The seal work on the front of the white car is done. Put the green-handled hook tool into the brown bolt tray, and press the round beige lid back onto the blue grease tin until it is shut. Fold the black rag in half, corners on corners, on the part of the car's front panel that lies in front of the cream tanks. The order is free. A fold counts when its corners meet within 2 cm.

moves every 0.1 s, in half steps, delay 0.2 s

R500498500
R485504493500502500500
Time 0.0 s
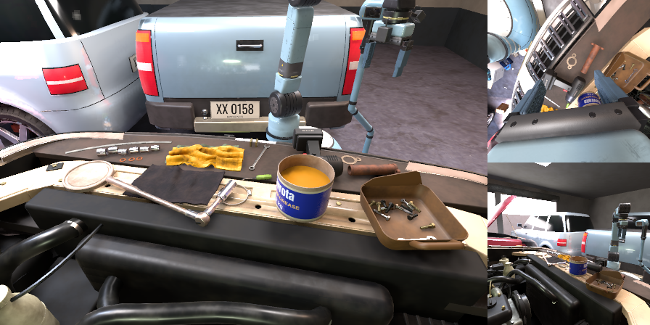C536 R603564454500600500555500416094e560516555

R459514483500506500500
R433524471500510500500
R418528464500512500500
R409532460500512500500
R406534461500512500500
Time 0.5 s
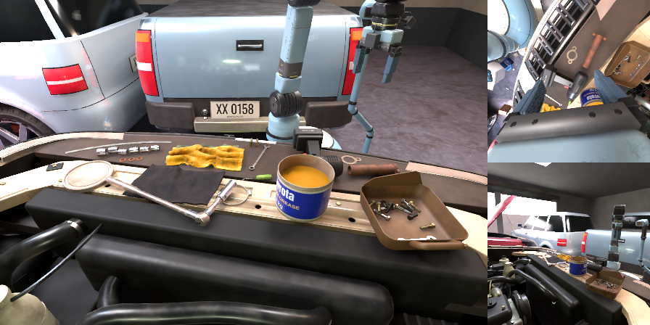C536 R593568449500600500551500414094e559516555

R407536459500514500500
R409534460499514502500
R409536460499514502500
R411540461500514500500
R412546460500512500500
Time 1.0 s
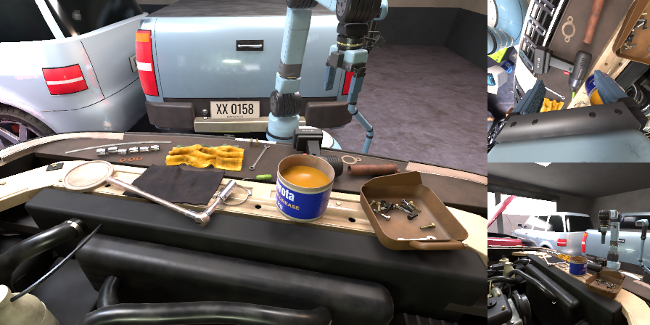C536 R568578439500600500540500408094e556517550

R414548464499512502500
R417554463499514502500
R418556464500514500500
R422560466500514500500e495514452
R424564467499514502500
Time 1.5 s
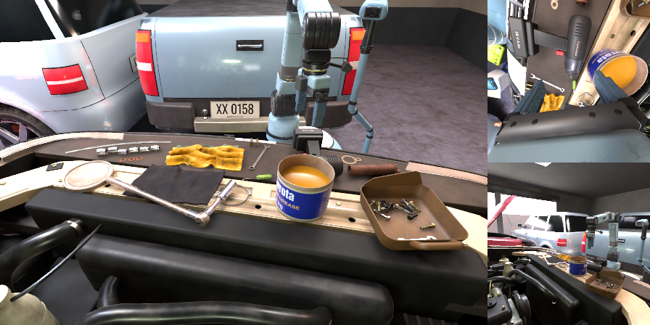C536 R545592429500600500528500404094e554519540

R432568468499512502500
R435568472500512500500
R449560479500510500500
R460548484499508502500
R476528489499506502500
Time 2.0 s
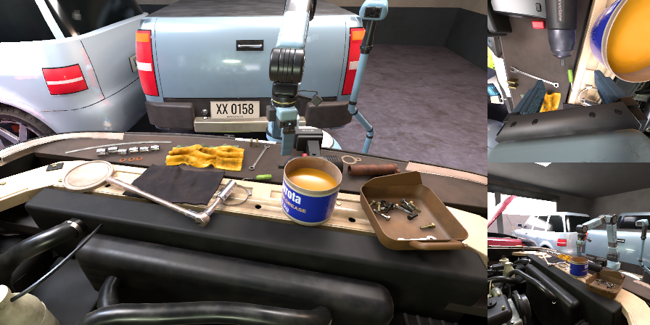C536 R526610420500600501517500401094e551524526

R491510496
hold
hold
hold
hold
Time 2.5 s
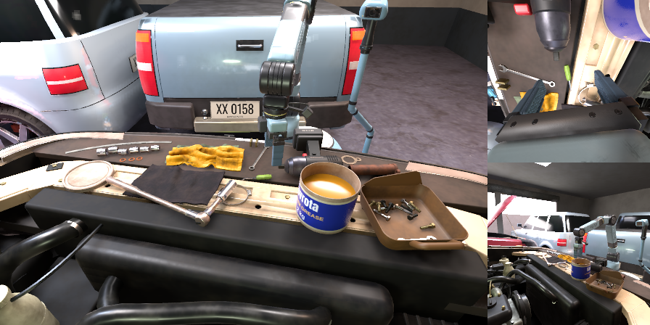C536 R521615418500600500513500401094e550526521

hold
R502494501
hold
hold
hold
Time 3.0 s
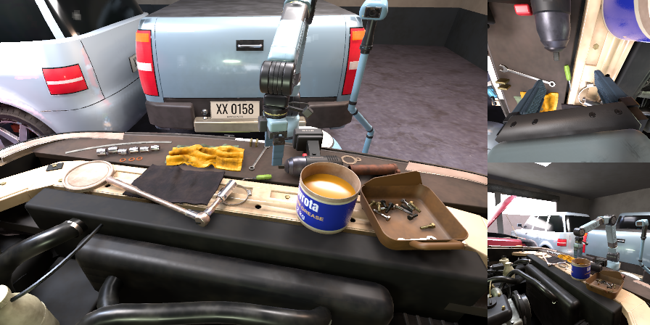C536 R522615418500600500513500401094e550526522

R492522502500502500460
R481546504500504500460
R476564504500504500460
R478568505500502500460
R483566504500502500466
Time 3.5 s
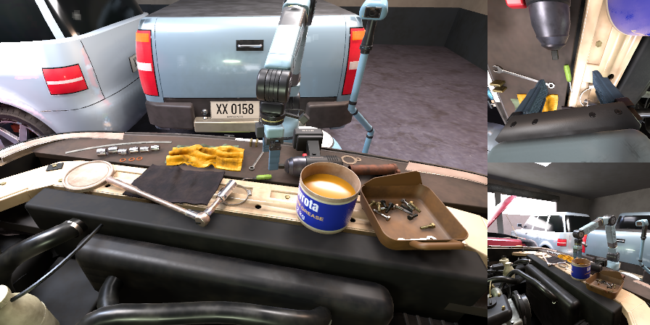C536 R519621419500600500511500401083e549526520

R491556503
R497544501
R499536502
R500518500
R500504500
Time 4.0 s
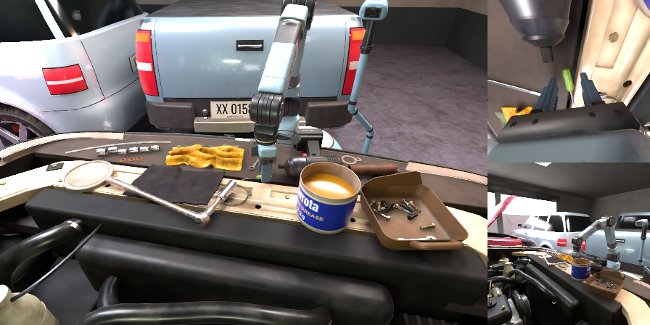C536 R516637419500600500510500401044e548529514

hold
hold
R502498501500500500460
R502498501500500500460
R502496501500500500460
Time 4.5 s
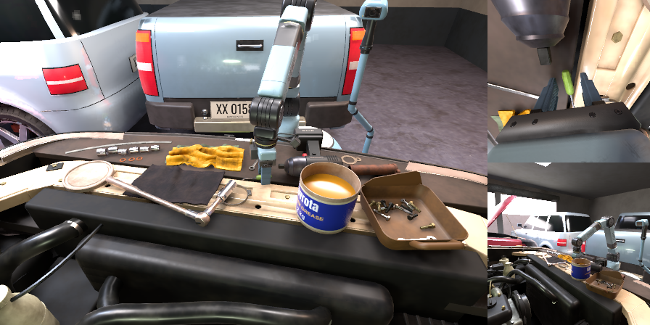C536 R516639419500600500510500401044e547530513

R500496500500500500460
hold
hold
hold
hold
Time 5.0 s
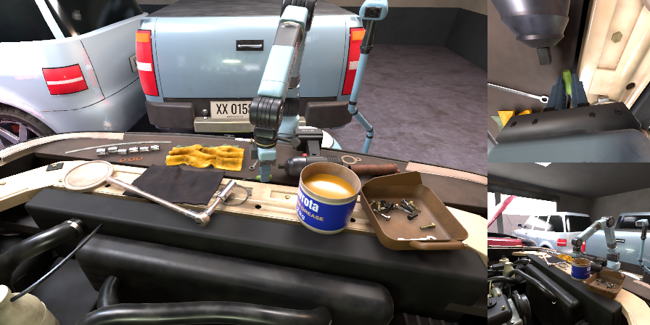C536 R516639419500600500510500401015e547530513

R501482503
R502452501
R502420501
R500398500
R503390499
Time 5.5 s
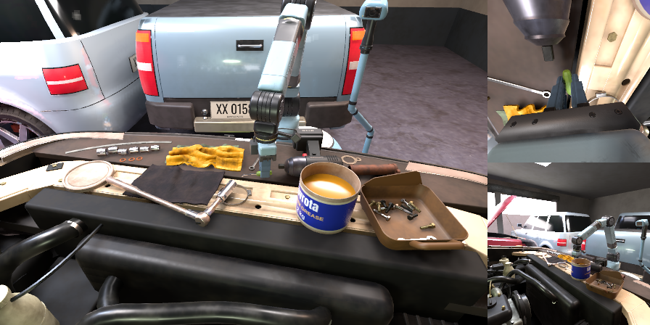C536 R516633419500600500510500401015e547529515

R509388497
R525398487498500499500
R548412474496502500500
R572440458494502498500e524504492
R589468448492500497500
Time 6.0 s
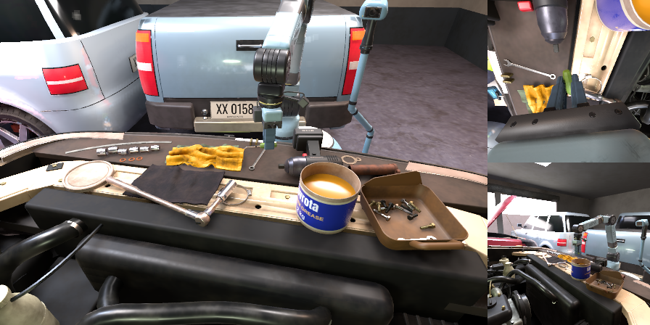C536 R519605417500600499510499401015e548525523

R593490444492500497500
R595498445492500497500
R598502444491500496500
R599504442491500496500
R598502444491500496500
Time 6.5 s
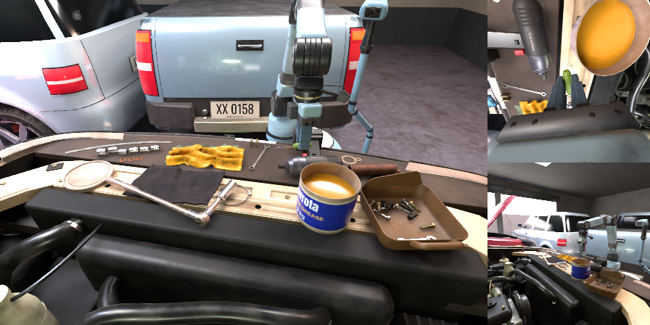C536 R543600403502600493509492401015e555528518

R596504443492500497500
R598502444492502497500
R596504443491502496500
R595500445491500496500
R596502443491500496500
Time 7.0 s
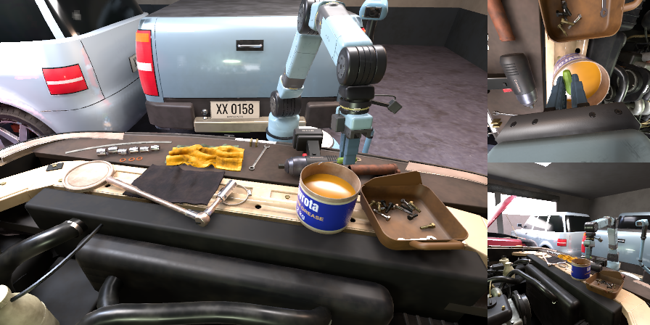C536 R568601388505599485508485401015e562533508

R599502442491500496500
R598502444491500496500
R595502445492500497500
R596502443492500497500
R596504443492502497500
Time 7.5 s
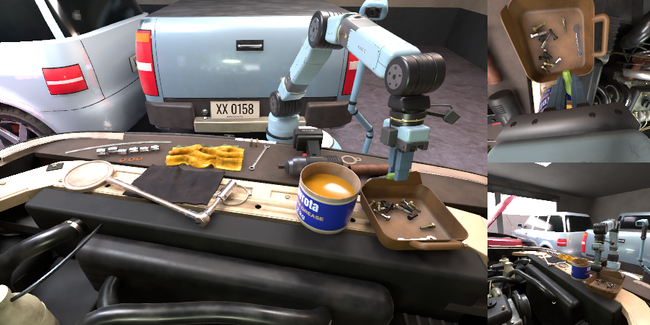C536 R594602373508597478508477403015e572543497

R595510445492502497500
R587528449
R576550456503500499500
R554576468511500502500
R530596483516500505500
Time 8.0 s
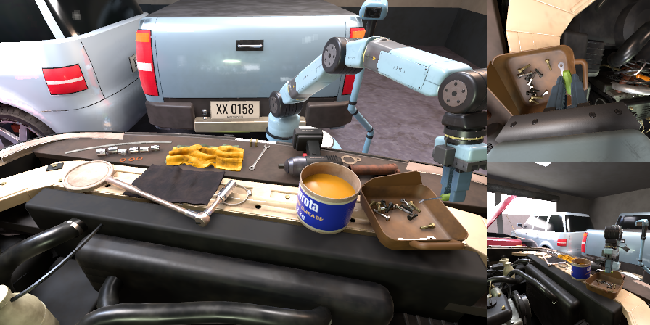C536 R618607358509596473506472404015e584560482

R510598495517500506500
R503588499516500505500
R500570500512500503500
R499550502
R499530502502500501500
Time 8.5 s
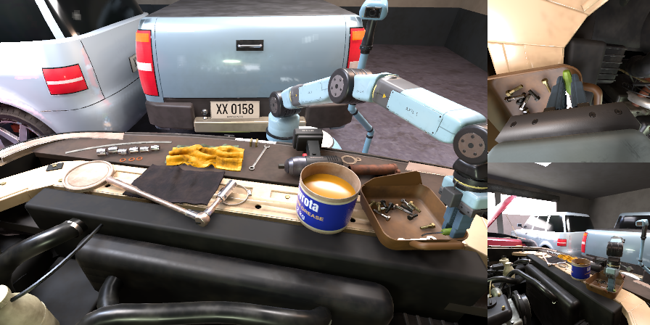C536 R624631355504599486507486401015e589580469

R501510503
hold
hold
hold
hold
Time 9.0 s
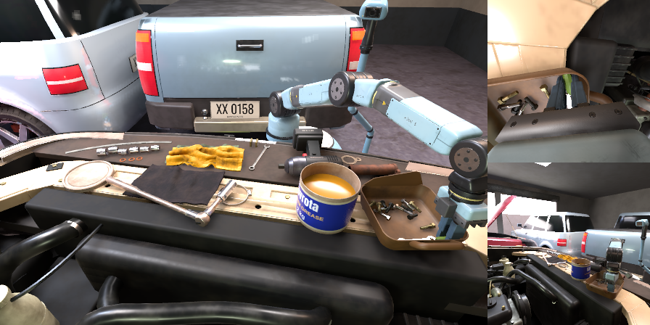C536 R624637355504599488507488401015e590583468

hold
R481492514506500502500
R462488530509500504500
R452490538512500503500
R455498537512500503500e490464520
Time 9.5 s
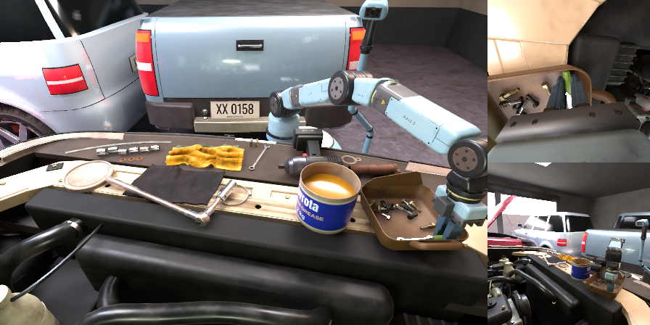C536 R621636357503600491507490401015e589582469

R456506531511500505500e493472515
R465508528509500504500
R479506515
hold
hold
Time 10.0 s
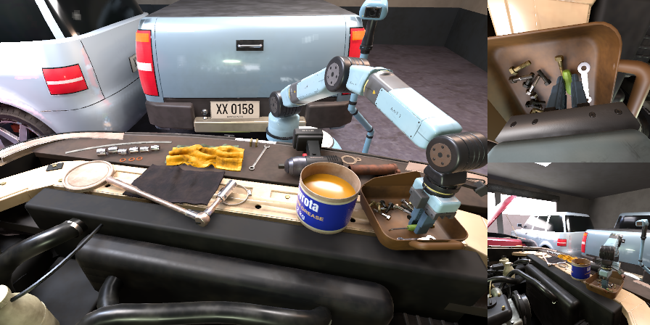C536 R610637365501600500507500400015e586572473

hold
hold
hold
R500502500499500502517
hold
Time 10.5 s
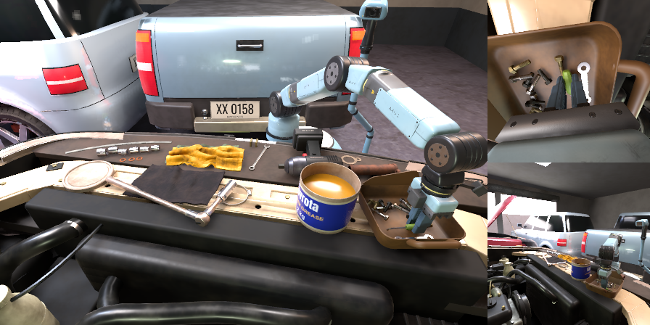C536 R610637365501600500507500400015e585572473

hold
hold
hold
hold
hold
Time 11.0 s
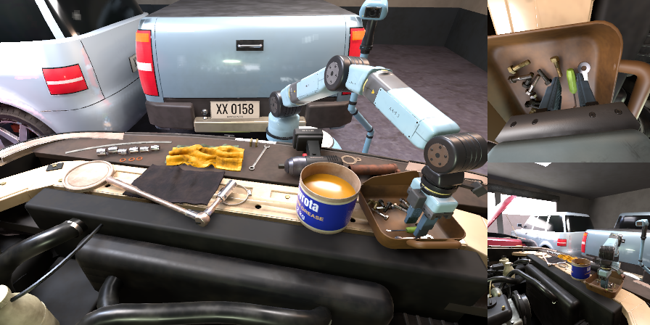C536 R610637365500600500507500400032e585572473

hold
hold
hold
R502466501497500498500
R502432501494500498500
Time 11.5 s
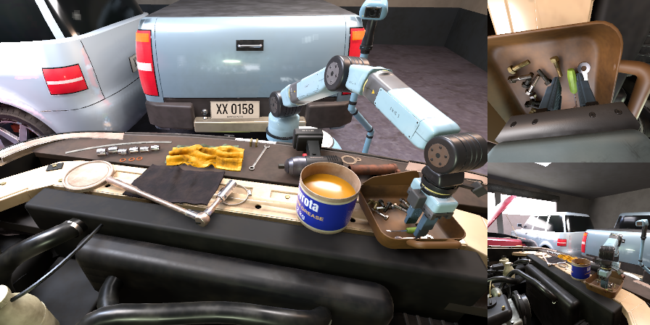C536 R610637365500600500507500400032e586572473

R499402502489500498500
R500398500488498497500
R491386503488498497500
R481394507489496498500
R455408514491490499500
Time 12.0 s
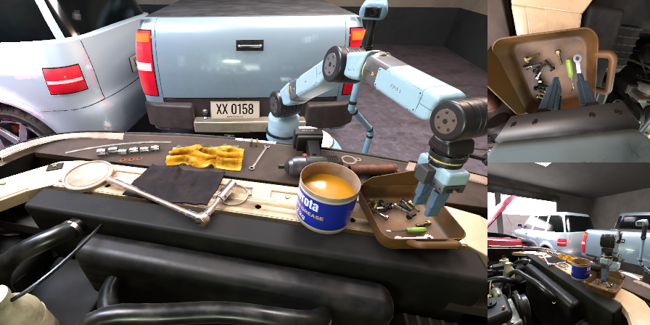C536 R610617365502600492508492401032e584566477

R431430522494484501500
R408458529498480503500
R397480531502478504500
R394492532504478505500
R394496532504478505500
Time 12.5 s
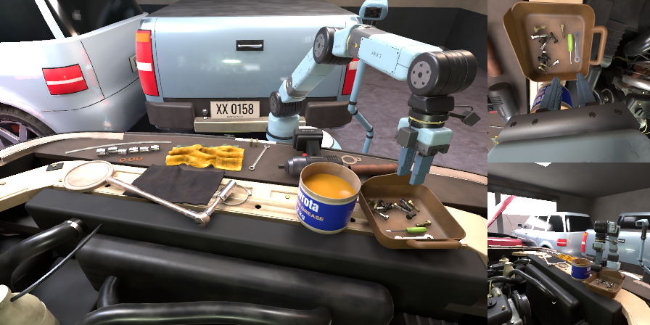C536 R593599370503599487521487403032e575553486

R394496532503476507500
R392498530503476507500
R394498532504478505500
R393498533504478505500
R393498533503476507500
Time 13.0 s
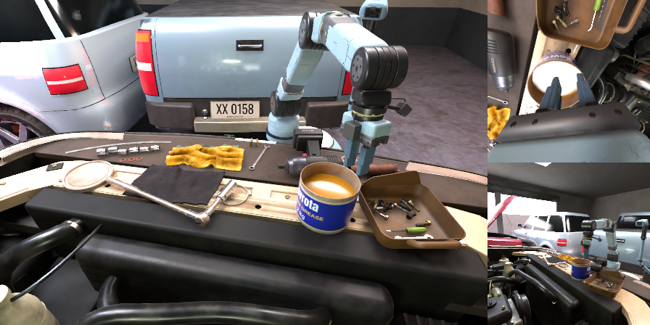C536 R564599379501600490541491409032e562543495

R394496532503476507500
R394496532504478505500
R394498532506478506500
R394496532503478507500
R394498532503476507500
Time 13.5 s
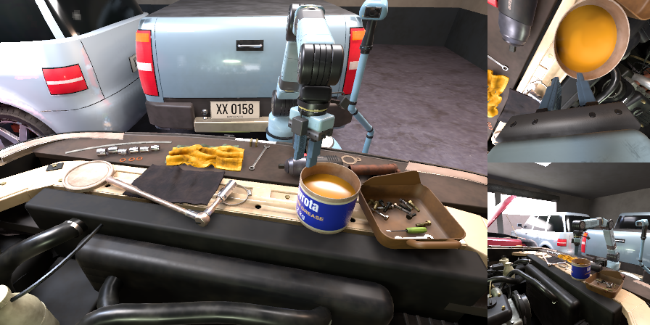C536 R535599387498600494560496420032e551538501

R391498532504476505500
R394500532504478505500
R394500532503478507500
R394500532503478507500e470500507
R392504530504478505500
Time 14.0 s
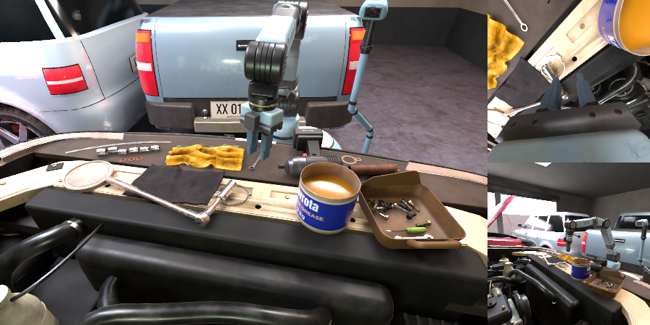C536 R506599396494600496576502435032e540536505

R395506530504476505500
R394506532503476507500
R394506532503476507500
R394508532503478507500
R394510532503478507500
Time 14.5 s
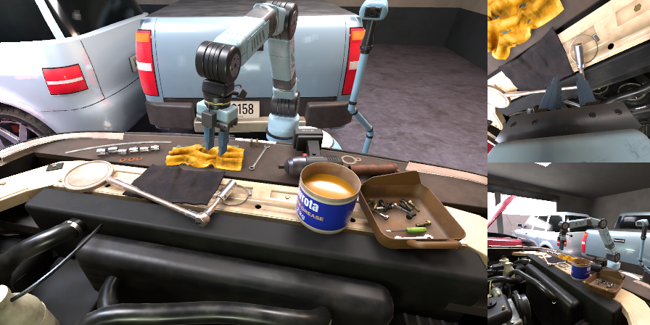C536 R478601404490599497588507453032e530536507

R394510532503478507500
R392512530505476508500
R395512530506476506500
R397514531504478505500
R394516532503478507500
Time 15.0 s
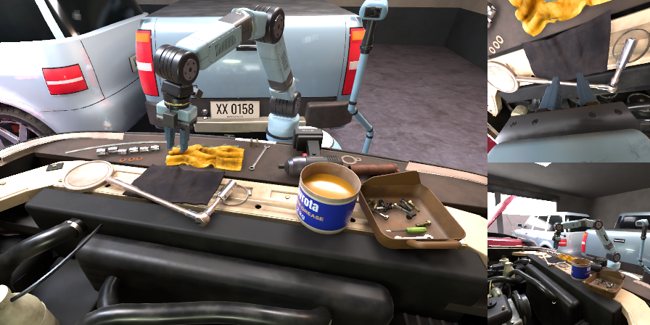C536 R449605412485599498595514473032e518539507

R395516530503478507500
R396518528503476507500
R395518530503476507500
R396516533503478507500
R395518530504478505500
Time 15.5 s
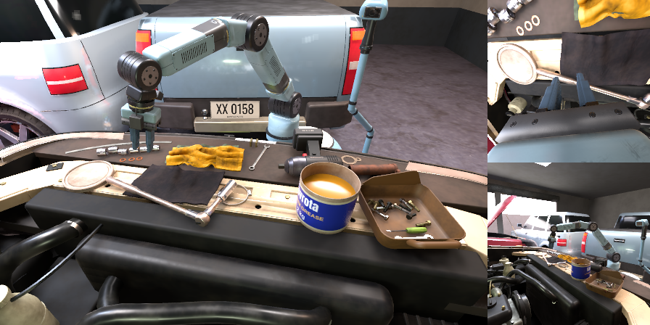C536 R421610420481598497598519495032e504545507

R398516529502478504500
R403518528501478506500
R422512526501482506500
R444508516502488504500
R470502509501494503500
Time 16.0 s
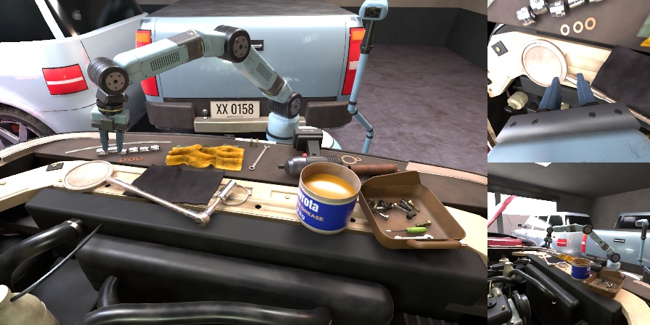C536 R394615428477597496596523515032e488554508

hold
hold
hold
R519520500503500492500
R537542502504498483500
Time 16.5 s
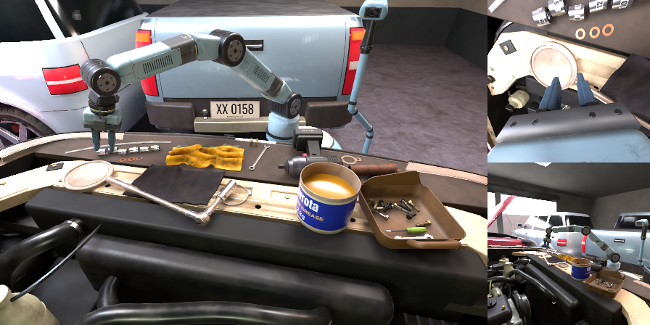C536 R388616429476597495595524519032e484558508

R544560502504498479500
R542562505503498481500
R529562502503500485500
R512550503503500492500
R500540500
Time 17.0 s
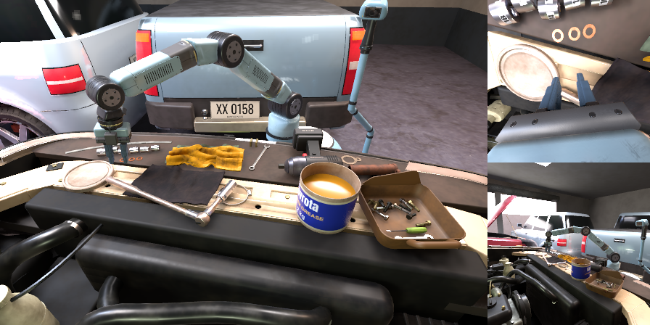C536 R397630430491600498597510521032e482559508

R492528497
R483514496
R481502497
R487496499
hold
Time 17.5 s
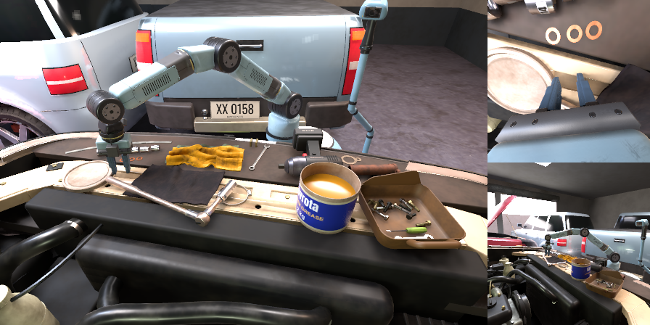C536 R395639429493600499598507521031e479563506

hold
R493486500496500517500
R491476499494500532500e553446506
R488466500491500540500
R486470500490500541500
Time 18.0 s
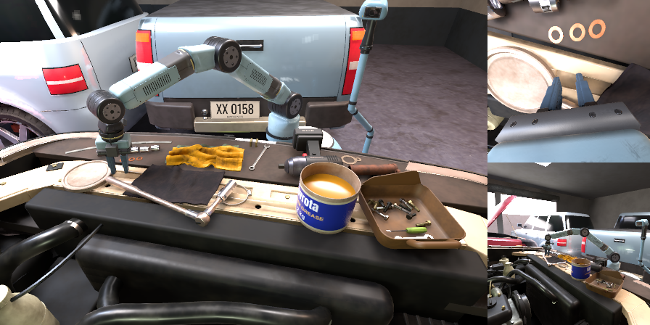C536 R395638429491600498597510521030e480563506

R483468501490500541500
R481470500491500540500
R479472499491500540500
R478472498491500540500
R476474496491500540500
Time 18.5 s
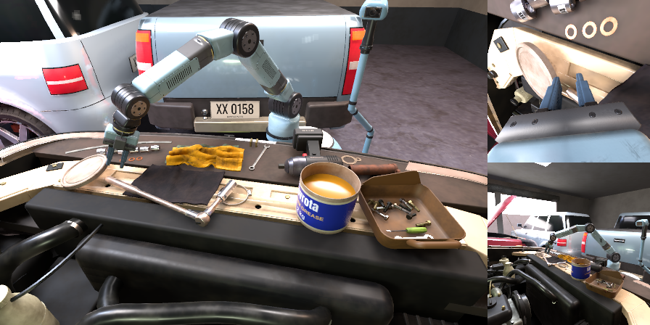C536 R392630428455589490587546518030e495549508

R473476497492500538500
R472476496492500538500
R470478495492500538500
R470480495492500538500
R469480497492500538500
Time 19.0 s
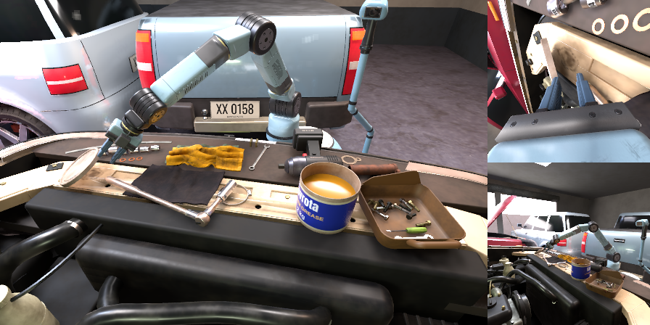C536 R387622427427567484565575514031e510545503

R467482495492500538500
R471482493493500533500
R485484493496500521500
R497486501
hold
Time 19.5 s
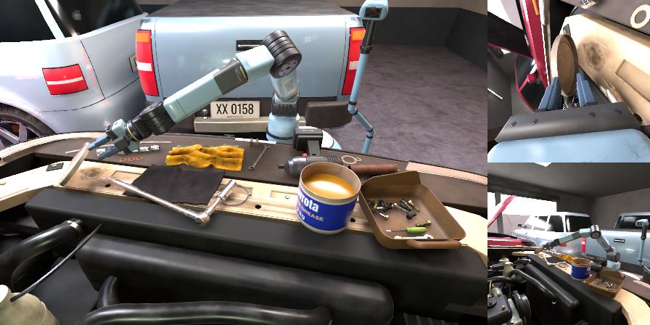C536 R381617426410539481538592508032e529558481

R502494501501500498500
R494504498503500488500
R488504500505500474500e416442579
R487498501506500468500e401444591
R495502497508500465500e404462583
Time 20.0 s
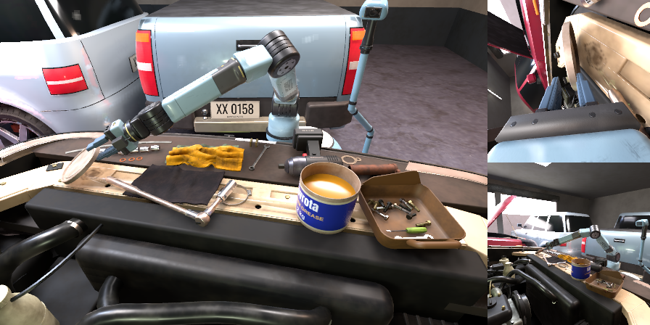C536 R379617426412543482542590509032e528558482

R494504498508500465500
R496504500507498467500
R497500501502498478500
hold
hold
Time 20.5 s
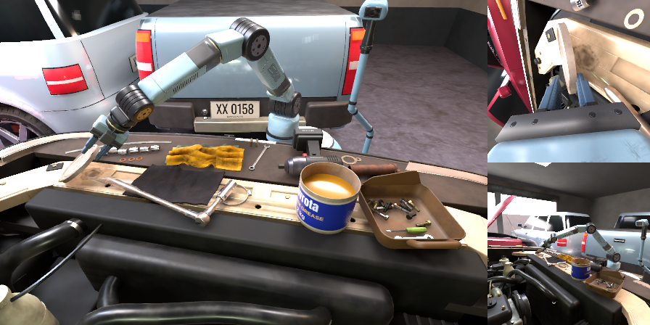C536 R377618426429568485567573515032e504549501

R502498501
R502498501500500500468
hold
hold
hold
hold
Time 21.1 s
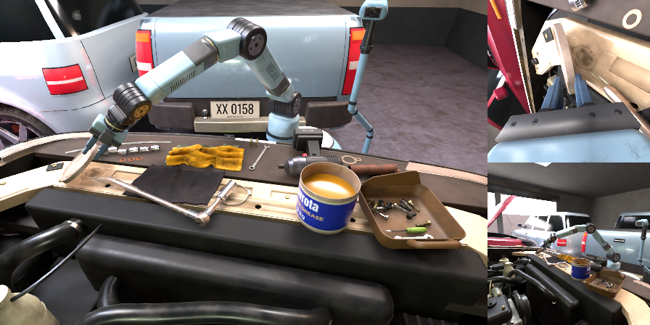C536 R377619425430570485568572515021e502549503

hold
R502494501500500500500
R509466501499500509500
R521436501496500517500
R543414499494500525500
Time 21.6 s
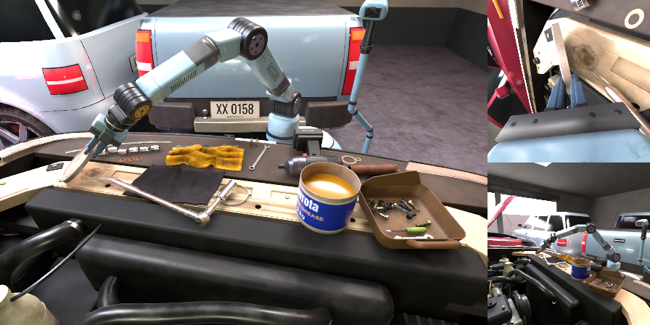C536 R377617426428568485566573514013e503549502

R560410499493498529500
R587430487494496525500
R599454483495496518500
R608476477496494514500
R611486476497494512500
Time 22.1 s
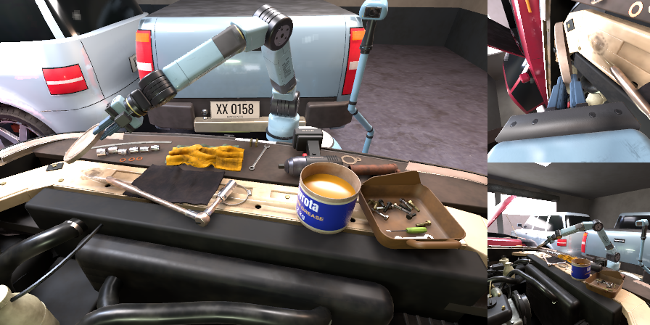C536 R393599424416551480550586512012e524541502

R611490476495494511500
R611490476495494511500
R611490476498494511500e606504497
R611490476498494511500
R611490476496494509500
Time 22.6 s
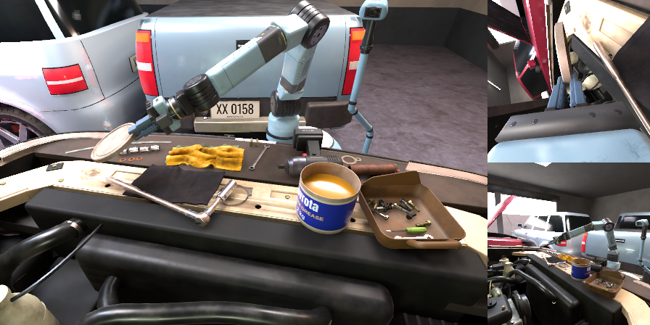C536 R422596417413541473539591511012e553539499

R613490476496494509500
R611490479497494512500
R611490476497492512500
R611490476496494509500
R610490478496494509500
